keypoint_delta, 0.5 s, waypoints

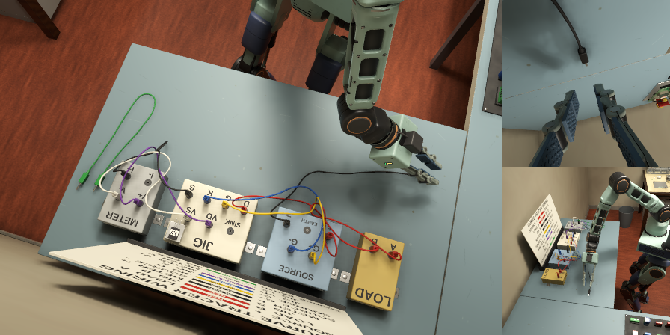R 393 890 264, 73 64 -23, 31 -1 95, 26. Base. Camera 1772, -1 95 30, 100 1 0

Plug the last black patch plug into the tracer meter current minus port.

R502561510501498498501499498 B500500500
